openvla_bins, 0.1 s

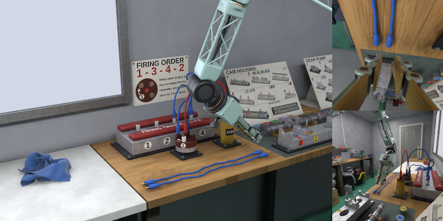R 350 101 1573, 67 54 51, -46 -24 85, 24. Camera 653, -3 -96 -29

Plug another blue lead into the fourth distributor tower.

129 130 129 128 127 127 35
